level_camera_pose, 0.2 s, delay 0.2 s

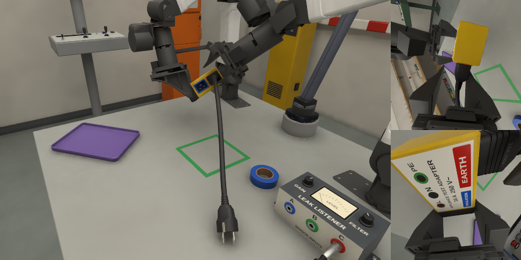R -8 283 705, 24 90 -35, -5 -35 -93, 64. L 50 210 670, -76 63 19, 55 77 -33, 50. Camera 1232, 1 50 87, 100 -2 0
R498571426524590465495465407064 L512553418424563519555577467050

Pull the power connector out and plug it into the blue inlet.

R498571426524590465495465407054 L514556418426565519558575467050
